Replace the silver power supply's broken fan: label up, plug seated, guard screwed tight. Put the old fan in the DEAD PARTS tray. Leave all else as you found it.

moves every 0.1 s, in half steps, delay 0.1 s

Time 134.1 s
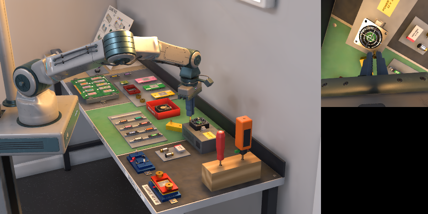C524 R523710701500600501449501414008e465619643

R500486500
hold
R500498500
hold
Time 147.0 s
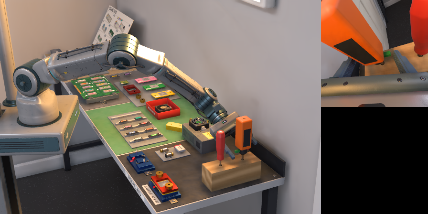C524 R566709624552554434415537463082e468625645

R500500500500500500467
hold
hold
hold
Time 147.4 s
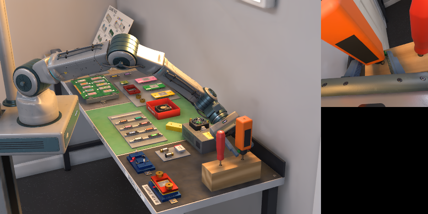C524 R566709625552554434415537463051e468624645

R500498498
R500498498500500500497
hold
hold
R500498498500500500531
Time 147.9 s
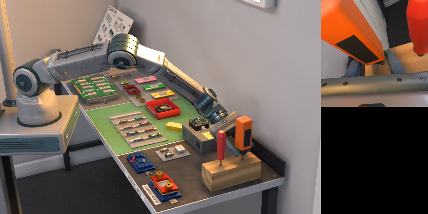C524 R566709625552554434415537463051e468624645

hold
hold
hold
R500492500497500505500
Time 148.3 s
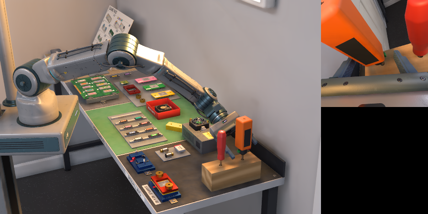C524 R566709624552554434415537463082e467624645

R501474496495496513500
R503456493492494520500
R502446489489494525500
R504442489485494526500
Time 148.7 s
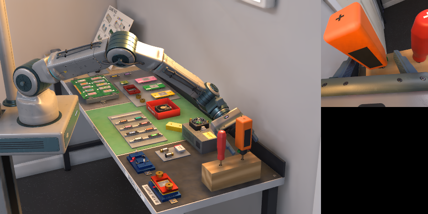C524 R566704623549556433413528460082e467622645

R502442489485492526500
R502444491487492524500
R502452491490494521500
R501470494493496514500
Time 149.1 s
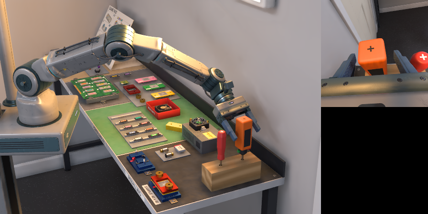C524 R567690621541558430412504452082e465617647

R501486496
hold
R500500500
R500500500500500500490
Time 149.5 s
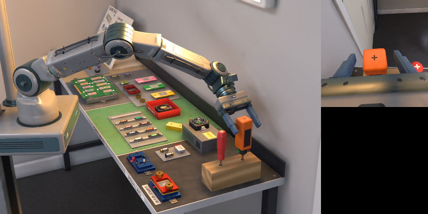C524 R567687620540558429413500451082e465616647

hold
R500500500
hold
R500500500500500500460
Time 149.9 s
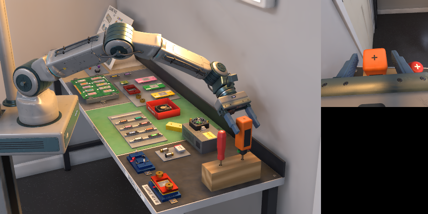C524 R567687620540558429413500451072e465616647

R500500500500500500460
R500500500500500500460
R500500500500500500490
R500500500500500500490
R500500500500500500490
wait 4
R500474500
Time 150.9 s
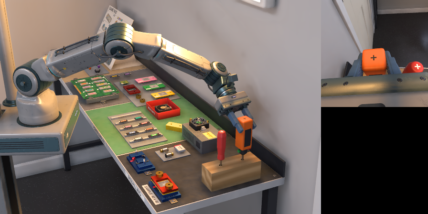C524 R567687620540558429413499451042e465616648

R500448500
R498426500
R498424500
R497424507500498500500
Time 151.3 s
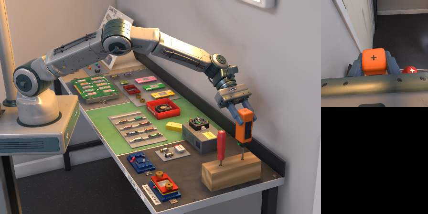C524 R567676620540558429413499451042e462610648

R492426518500494500500
R481438541500484500500e462448496
R469456562498474500500
R464470576498466498500
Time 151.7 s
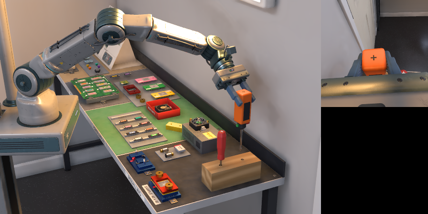C524 R565663625544558432416499446042e457602648

R462476585500464498500
R460484585500464500500
R460488585500464502500
R460494585500464500500
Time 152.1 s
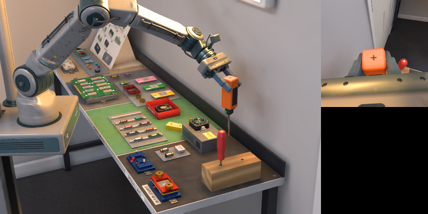C524 R557658642561557445433499426042e445588649

R459496588500464500500e458464506
R458500586500464500500
R460500585500464500500
R459502588500464500500
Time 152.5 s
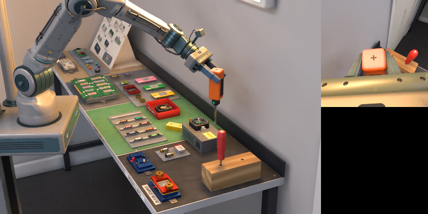C524 R547657664575557466459500409042e434578651

R459504588500464500500
R458510586500464500500
R456514586500464500500e485490497
R456516586500464500500e490496494
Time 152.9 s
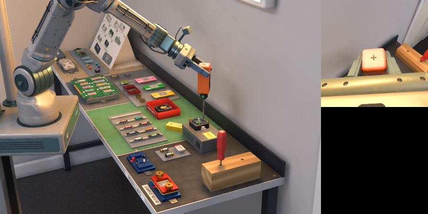C524 R538659683581557488485500401042e428575653

R459516581500466500500
R466516567500472498500
R473512551500478498500
R485506526
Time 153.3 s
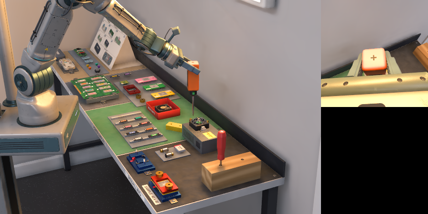C524 R530662698583556505507499400042e428575652

R495502507
hold
hold
hold
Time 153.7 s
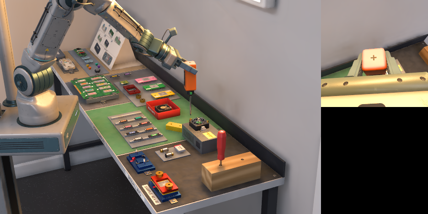C524 R529664701582556509512499401042e429575651

hold
R500508500
R500516500
R500518498
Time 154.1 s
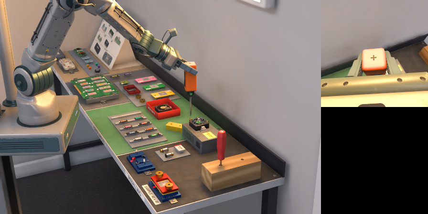C524 R529665701582556509511499401042e430577650

R498514498
R498516500
R500518500
hold
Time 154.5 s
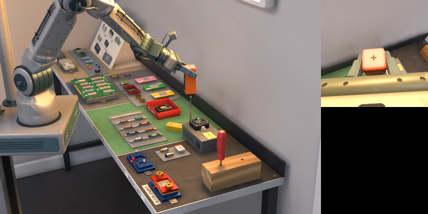C524 R528667701583555509512499401042e432578649

hold
R503520497
hold
hold
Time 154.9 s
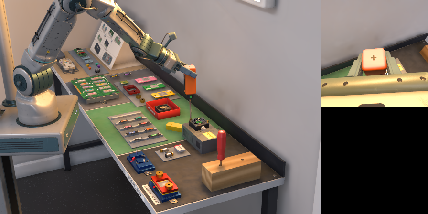C524 R528667701583555509512499401042e432578649

R502520500500500502500
hold
hold
R504520499
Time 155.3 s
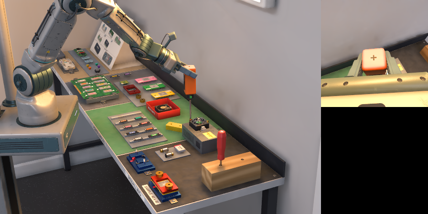C524 R528667701583555509512499401042e432578649

hold
hold
hold
hold
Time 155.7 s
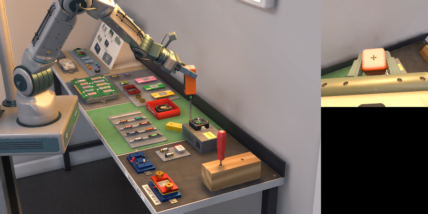C524 R528668701583555509512499401042e432578649

R502520500
hold
hold
hold
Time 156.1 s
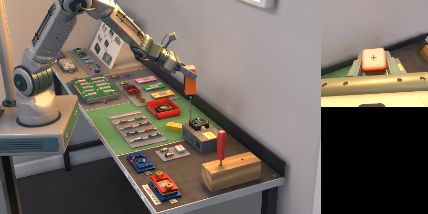C524 R528668701583555509512499401042e433578649

hold
hold
hold
hold
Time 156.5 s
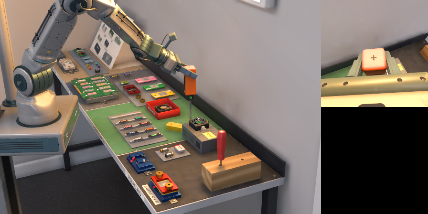C524 R528668701583555509512499401042e433578649

R502518500
hold
R502518500
hold
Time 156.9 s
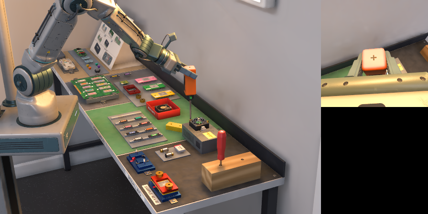C524 R528668701583555509512499401042e433579649

hold
hold
R502516498
hold
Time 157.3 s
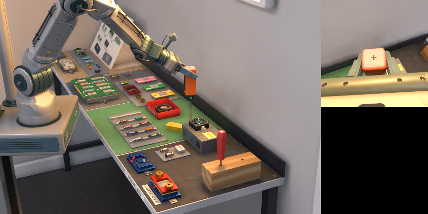C524 R528668702583555510513499401042e433579648

hold
hold
hold
hold
R500494498
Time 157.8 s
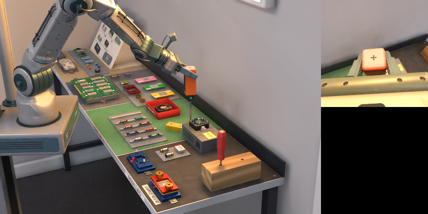C524 R529668701583555511513499401042e433579648

R503472497
R519452492
R530444487
R551472480
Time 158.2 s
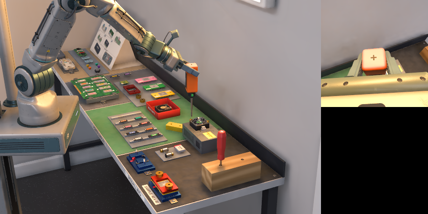C524 R531663700582556510512500401042e429576651

R564496475
R557512479
R539520483
R521516491
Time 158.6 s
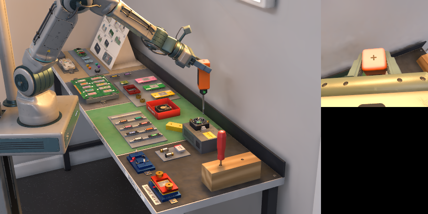C524 R543661696582556509511500401042e433578650

hold
hold
hold
hold
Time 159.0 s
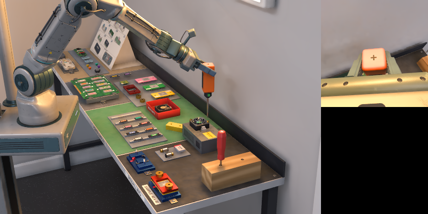C524 R545663695582556510512500401042e436581649

R500510500
R498518502
R500518502
R500514500
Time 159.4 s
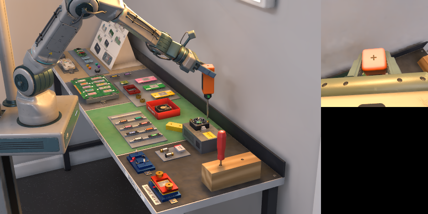C524 R545665695582556510512500401042e438582648

R498516500
R498518500
R498516498
hold
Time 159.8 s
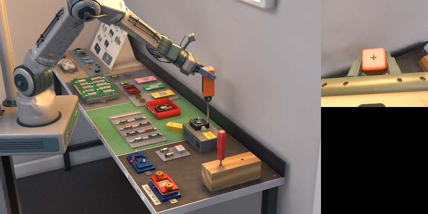C524 R545667695583555509512499401042e440584647

R500518500
hold
hold
R502518500
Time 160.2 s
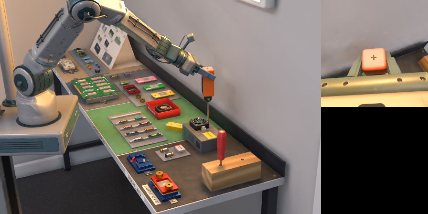C524 R545668695583555509512499401042e440584646

hold
hold
R500518500
hold
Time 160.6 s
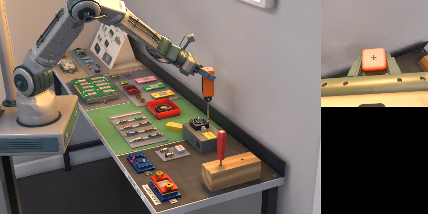C524 R545668695583555509512500401042e440584646

hold
hold
hold
R500518500
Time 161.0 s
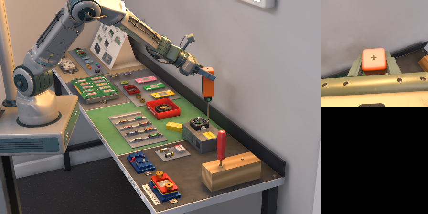C524 R545668695583555509512499401042e440585646

hold
hold
R502518500
hold
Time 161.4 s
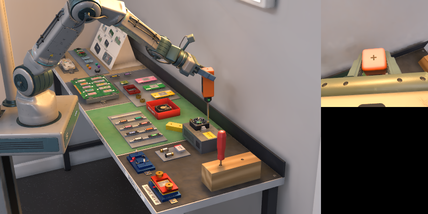C524 R545668695583555509512499401042e440585646

hold
hold
hold
hold
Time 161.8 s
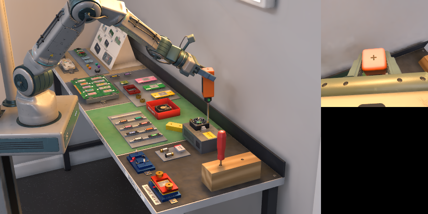C524 R545668695583555509512499401042e440585646

R500516500
R500516500
hold
hold
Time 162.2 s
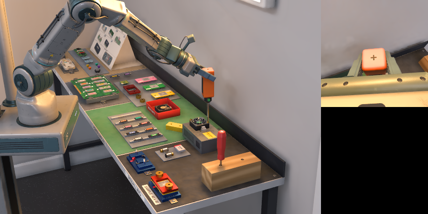C524 R545668695583555510512499401042e440585646

hold
hold
hold
hold
